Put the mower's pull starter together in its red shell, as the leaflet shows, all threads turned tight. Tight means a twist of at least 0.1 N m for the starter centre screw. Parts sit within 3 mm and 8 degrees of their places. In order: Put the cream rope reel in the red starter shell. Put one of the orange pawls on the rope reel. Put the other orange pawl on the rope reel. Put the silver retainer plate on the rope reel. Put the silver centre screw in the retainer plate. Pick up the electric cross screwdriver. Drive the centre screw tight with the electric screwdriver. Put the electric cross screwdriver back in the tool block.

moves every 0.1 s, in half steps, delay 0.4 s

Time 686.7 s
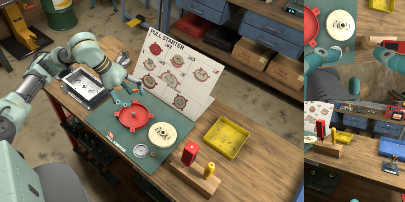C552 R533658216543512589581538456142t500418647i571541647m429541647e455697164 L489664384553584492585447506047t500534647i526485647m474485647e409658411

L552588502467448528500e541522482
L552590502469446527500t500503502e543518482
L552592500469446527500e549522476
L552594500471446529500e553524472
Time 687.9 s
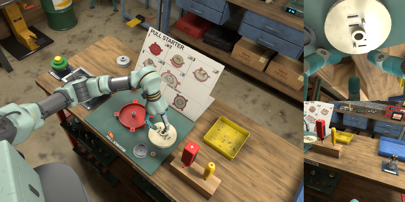C552 R533658216543512589581538456142t500418647i571541647m429541647e455697164 L517712383523594474543515589042t500529646i525485646m475485646e436672398

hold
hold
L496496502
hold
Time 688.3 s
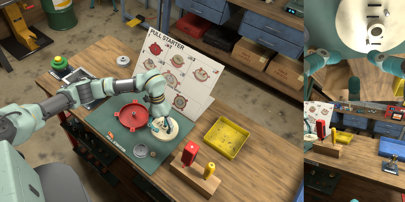C552 R533658216543512589581538456142t500418647i571541647m429541647e455697164 L519714383521594473538517591042t500529646i525485646m475485646e437672397

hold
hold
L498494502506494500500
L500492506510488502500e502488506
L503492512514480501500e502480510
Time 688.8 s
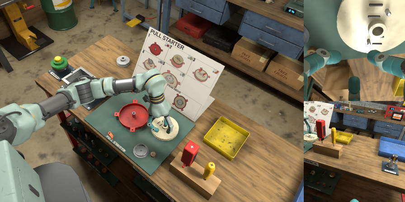C552 R533658216543512589581538456142t500418647i571541647m429541647e455697164 L518714384522594473538517591042t500529646i525485646m475485646e437672398

L507492518514474499500e500480510
L507494522508470498500e496486508
L507496526498466494500e492498504
L507500528490466494500
L509502528488468497500
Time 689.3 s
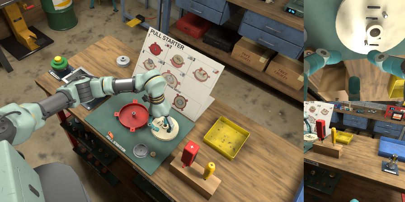C552 R533658216543512589581538456142t500418647i571541647m429541647e455697164 L519713385523596481530512595042t500529646i525485646m475485646e436670399

L507504522490474498500
L505504516492480500500
L502502510
hold
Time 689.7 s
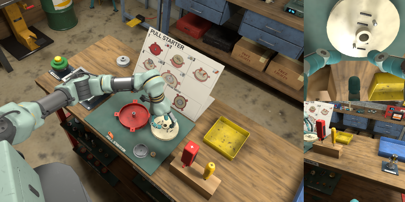C552 R533658216543512589581538456142t500418647i571541647m429541647e455697164 L521713390529595485510512599042t500529646i525485646m475485646e435670400

hold
hold
hold
L498500500500502500500
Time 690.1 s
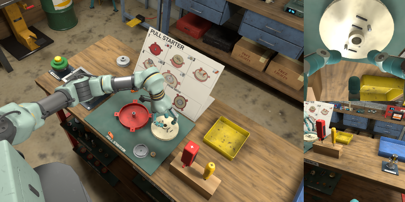C552 R533658216543512589581538456142t500418647i571541647m429541647e455697164 L523714393530594484499517599042t500529646i525485646m475485646e435671399

L498506500500504500500
L498510500500506500500
L496510500500508500500
L496510502500508500500
L496510502500508500500
L498510500500506500500
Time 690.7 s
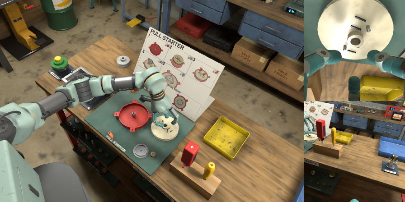C552 R533658216543512589581538456142t500418647i571541647m429541647e455697164 L523715393530594484501517599042t500529646i525485646m475485646e436671399

L498510500500506500500
L498510500500506500500
L498510502500506500500
L498510500500506498500
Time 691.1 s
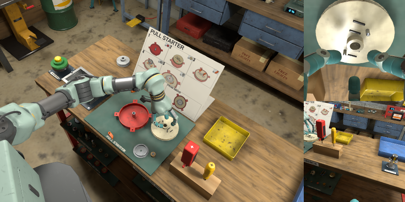C552 R533658216543512589581538456142t500418647i571541647m429541647e455697164 L522717393529594482505517598042t500529646i525485646m475485646e436671398

L498510500500506498500
L496510500
L498510500500502500500
L498510500
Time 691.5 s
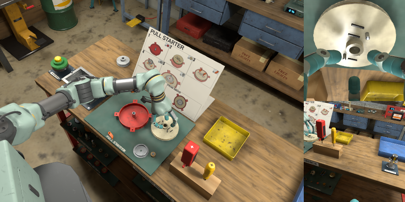C552 R533658216543512589581538456142t500418647i571541647m429541647e455697164 L523720393528594481509517598042t500529646i525485646m475485646e436672398

L498510500
L498510500
L498510500
L498510500
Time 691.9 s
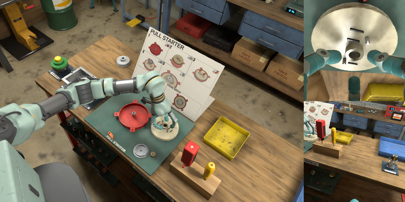C552 R533658216543512589581538456142t500418647i571541647m429541647e455697164 L523722393528594481511517598042t500529646i525485646m475485646e436673397

L496508500
L498498500
hold
hold
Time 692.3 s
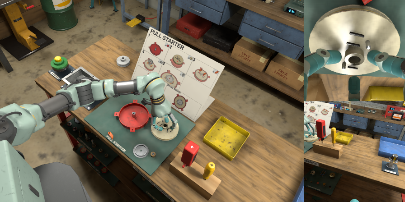C552 R533658216543512589581538456142t500418647i571541647m429541647e455697164 L523724394528594481511517598041t500529646i525485646m475485646e436674397

hold
Lt500501501
hold
L496498500t500500501i499501500m501501500
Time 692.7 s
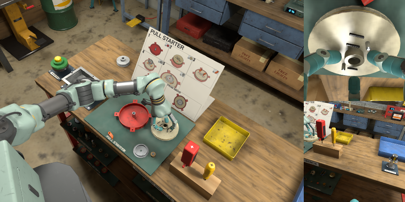C552 R533658216543512589581538456142t500418647i571541647m429541647e455697164 L523724394528594481511517598041t500528647i525485646m475485646e436674397

Lt500495500i492505500m508505500
L496498500
Lt500494500i496502500m504502500
Lt500495500i501500500m504502500
Lt500495498i494504497m505503498
Lt500491495i486509493m512507494
Lt500488494i481512490m515509491
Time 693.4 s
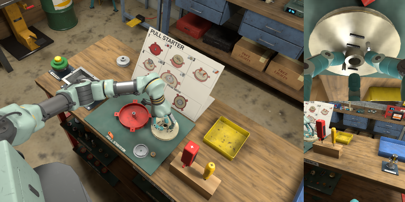C552 R533658216543512589581538456142t500418647i571541647m429541647e455697164 L522724394528594481511517598029t500524647i519488647m482489646e436674397

hold
Lt500490496i488511493m506503497
L498496500i492512495m501500501
L498484500t500495498i499510498m494496504
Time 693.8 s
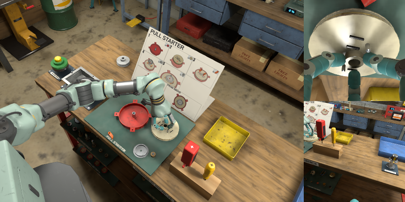C552 R533658216543512589581538456142t500418647i571541647m429541647e455697164 L522724394528594481511517598019t500521646i516488645m490494642e436674397

L498468500m494497504
L490446504i499510498
L478432507
L451440518i495509496
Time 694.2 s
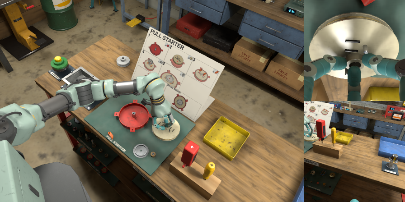C552 R533658216543512589581538456142t500418647i571541647m429541647e455697164 L522724393528594481511517598015t500521646i514487645m495497641e436674397

L423458530500498500500t500492497i492509495m502501499
L408482536t500491497i490510494m504502498
L410494536t500490496i489511493m505503497
L423500530498498500500t500488495i488512492m505503496
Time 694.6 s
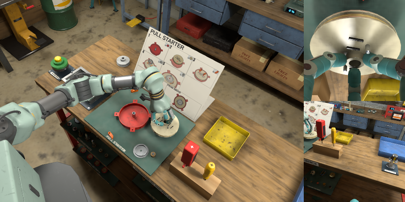C552 R533658216543512589581538456142t500418647i571541647m429541647e455697164 L519714395528594481511516598019t500522646i517489646m490495643e433669401

L441502523
L465502514t500488495i489513493m502501499
Li490513494
L494498500m500500501
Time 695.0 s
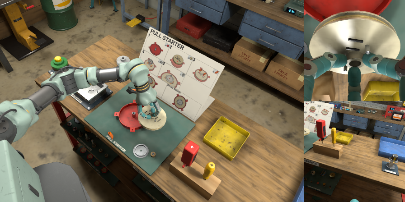C552 R533658216543512589581538456142t500418647i571541647m429541647e455697164 L503712401529594481510517598015t500521646i515489646m495497640e417668406

Lt500489496i491513494
Lt500490496i492513494m498499501
Lt500491497i494512495m497499502
Lt500492497i495511496m496498502
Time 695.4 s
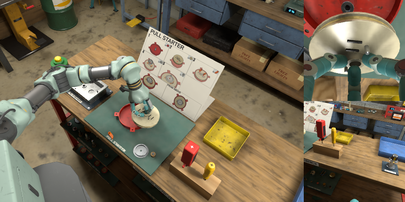C552 R533658216543512589581538456142t500418647i571541647m429541647e455697164 L499712403529594481509517598013t500521646i515489646m496498639e413667407

Lt500493497i496510496m497498502
Li497509497m497498502
Lt500493497
hold
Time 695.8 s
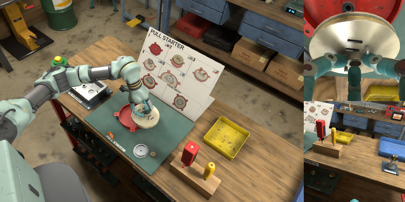C552 R533658216543512589581538456142t500418647i571541647m429541647e455697164 L499713403528594481509517598015t500521647i515490646m494497641e413667407

Li494508496
hold
hold
L476498509500502500500
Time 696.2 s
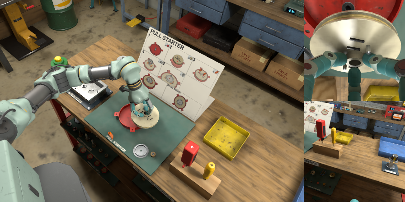C552 R533658216543512589581538456142t500418647i571541647m429541647e455697164 L499713403528594481509517598018t500521646i518490647m491495643e413667407

L455500518500504502500
L437502529500504502500
L435502529498504502500
L447510522
L467516514
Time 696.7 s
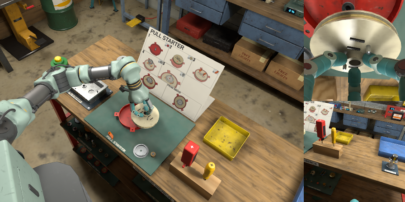C552 R533658216543512589581538456142t500418647i571541647m429541647e455697164 L497713404528594481510517598018t500521646i518490647m491495643e410667408

L484524505
L494524502
L498524500
L500522498
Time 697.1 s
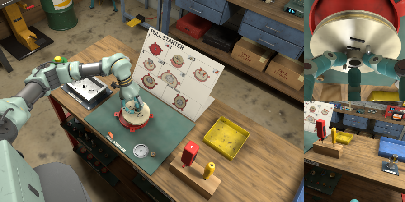C552 R533658216543512589581538456142t500418647i571541647m429541647e455697164 L487714409527594479512518598018t500521646i518490647m491495643e402665409

L498524498i492508496
L498524496
L500518498t500492497i491509495m501501499
hold
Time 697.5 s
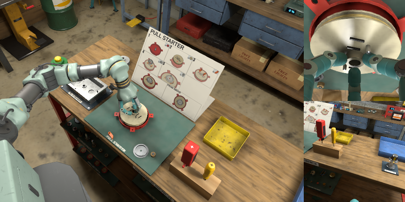C552 R533658216543512589581538456142t500418647i571541647m429541647e455697164 L486719410527594479512518598018t500521646i518490646m491495643e401667408

hold
Lt500491497i491509495m502501499
Li490509495
L498498500
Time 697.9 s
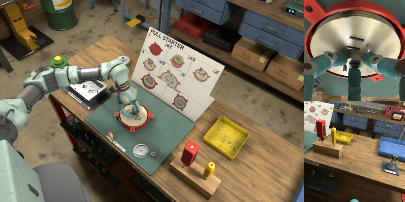C552 R533658216543512589581538456142t500418647i571541647m429541647e455697164 L486723410527594479512518598018t500521646i517490646m491495643e401669408

hold
hold
L500498498
L498496498
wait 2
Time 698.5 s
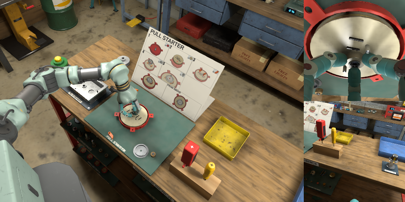C552 R533658216543512589581538456142t500418647i571541647m429541647e455697164 L486723410526594479512518598017t500521647i517490646m493496642e401669408

Lt500491496i491510494m500500501
Li491509495
Lt500496498i496505497m499500500
Lt500501500i501500500m500500499
Lt500502500i502499500m498499500
Lt500503500i502499500m497498500
L498498500t500503500i503498500m496497501
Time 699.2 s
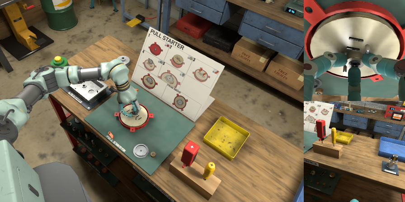C552 R533658216543512589581538456142t500418647i571541647m429541647e455697164 L485723410527594479512518598017t500521646i517490646m493496642e401668408

Lt500505500i505498500m491495502
Li504498500m489494503
Lt500504500m490494503
Lt500503500m493496503
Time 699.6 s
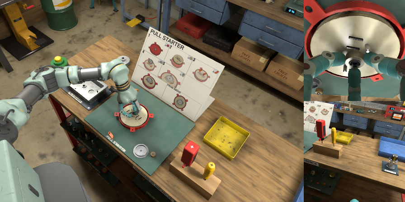C552 R533658216543512589581538456142t500418647i571541647m429541647e455697164 L486723410526594479512518598023t500524647i519488647m490494642e401668408

Lt500503500m496497502
L500484498m497498501
L500462496
L493444488508492506500t500500501
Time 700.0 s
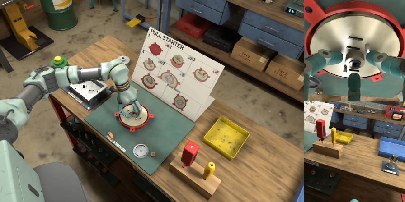C552 R533658216543512589581538456142t500418647i571541647m429541647e455697164 L486723410526594479512518598036t500528646i523486647m480488645e401668408

L483438475519476513500t500498500
L472448463531460517500t500497500
L464464456535448516500
L458482452531442511500
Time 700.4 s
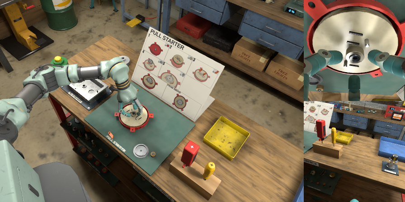C552 R533658216543512589581538456142t500418647i571541647m429541647e455697164 L486718409526595481510517598040t500530646i523486647m477486646e401666409

L454494448522436503500
L450502446512432495500e486498501
L447508444502430490500e476492503
L445512444493430484500
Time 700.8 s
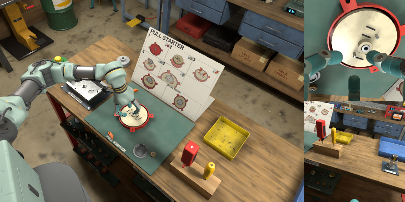C552 R533658216543512589581538456142t500418647i571541647m429541647e455697164 L480711403518598506480497598038t500527646i523486647m477486646e400662410

L445516442489430482500
L447522444489434484500e472504497
L450526448489438486500e484478505
L458526456489446488500e493460512
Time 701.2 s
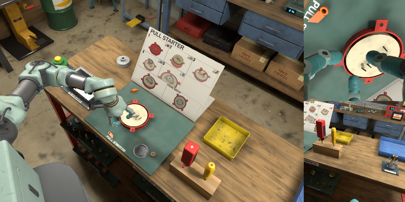C552 R533658216543512589581538456142t500418647i571541647m429541647e455697164 L470712393518597518441496580038t500527646i523486647m477486646e396662410

L466522465490456490500e502460510
L477514477492472494500e504470508
L487506489496486498500e502484506
hold
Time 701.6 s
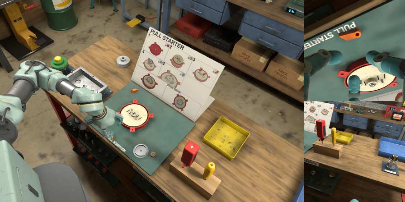C552 R533658216543512589581538456142t500418647i571541647m429541647e455697164 L462717384520596520415507551038t500527646i523486647m477486646e392660411

hold
hold
L500502502496500504500
L500506504490498508500
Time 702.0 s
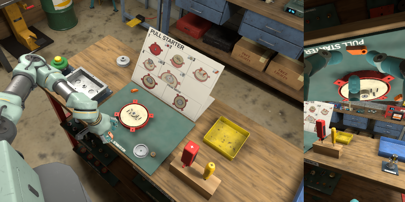C552 R533658216543512589581538456142t500418647i571541647m429541647e455697164 L459719381520596519409511540038t500527646i523486647m477486646e392656412

L502512506483498515500
L502518506479498519500
L502520508477498521500
L502520508479496521500
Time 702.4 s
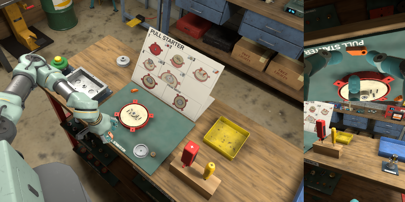C552 R533658216543512589581538456142t500418647i571541647m429541647e455697164 L459719381517597517408509539038t500527646i523486647m477486646e392656412

L500522504485498515500
L498528502490498508500
L498528500496500504500
L498522500
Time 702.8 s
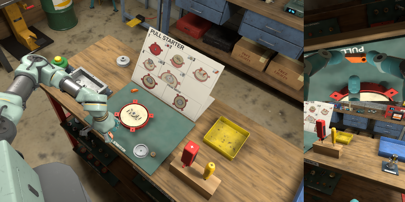C552 R533658216543512589581538456142t500418647i571541647m429541647e455697164 L459723382504600504407503537038t500527646i523486647m477486646e395657412

hold
L498504500
hold
hold
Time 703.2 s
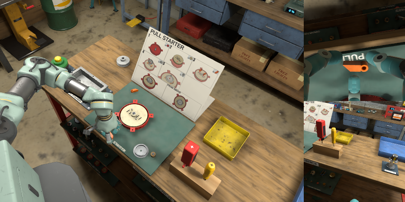C552 R533658216543512589581538456142t500418647i571541647m429541647e455697164 L459728382500600500407500536038t500527646i523486647m477486646e396659411

hold
Lt500496500i496502500m503502500
Lt500488500i490506500m510506500
Li490506500
Lt500499499i498502499m502501499
Lt500496498i493504497m506504497
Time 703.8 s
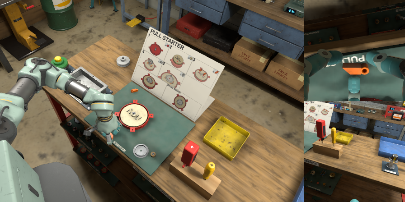C552 R533658216543512589581538456142t500418647i571541647m429541647e455697164 L459729382500600500407500536038t500527646i523486647m477486646e396660411

Lt500493497i491505495m509505495
Lt500492498m509505497
Li493503497
L498494498i495501499
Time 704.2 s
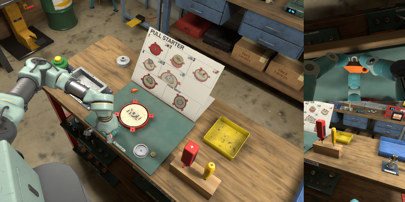C552 R533658216543512589581538456142t500418647i571541647m429541647e455697164 L459729382500600500407500536021t500518646i515491646m484490646e396660411

L498476498i496499499m508505496
L498456500500502500500
L504440510500516500500
L509438520500534500500i497498499
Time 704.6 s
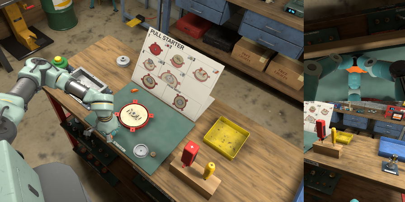C552 R533658216543512589581538456142t500418647i571541647m429541647e455697164 L459729382500600500407500536011t500513645i511496644m485492646e396660411

L513452529500552500500m508506496
L518470535500562500500
L518482539500566500500
L520486539500568500500
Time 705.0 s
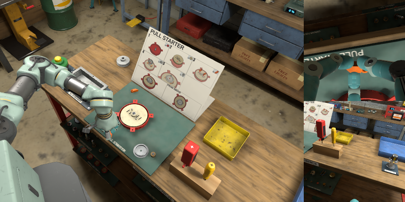C552 R533658216543512589581538456142t500418647i571541647m429541647e455697164 L460722383500600500409500541011t500513645i510496644m485491646e396655412

L520490539500568500500
L520494537500568500500
L518494539502568498500i496497499m508507495
L518494539502568498500
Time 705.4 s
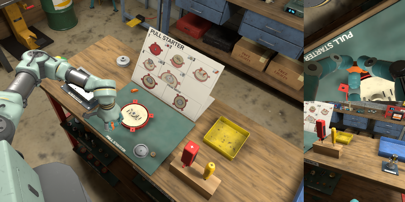C552 R533658216543512589581538456142t500418647i571541647m429541647e455697164 L463716390500600500431500572012t500513645i511495644m485492646e397651413

L518496539502568498500e514482503
L520496537500568500500
L520496537500568500500
L518496537500568500500
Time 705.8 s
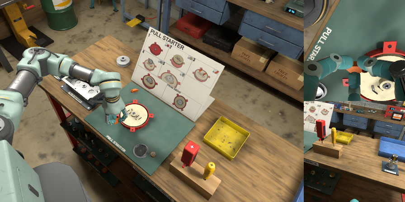C552 R533658216543512589581538456142t500418647i571541647m429541647e455697164 L467715397500600500468500595012t500513645i510495644m485492646e399649414

L518498539502568500500i497497500
L518500537502568498500
L520502537502568498500
L518504537500568500500
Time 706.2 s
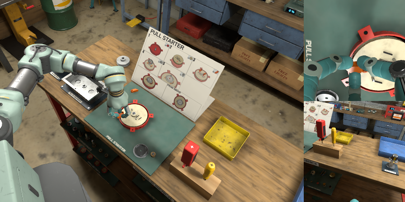C552 R533658216543512589581538456142t500418647i571541647m429541647e455697164 L471715404500600500510500599012t500513645i510495644m485492646e402646414

L518504535500564500500
L515504531500558500500
L511502526502546500500
L509500520502534500500
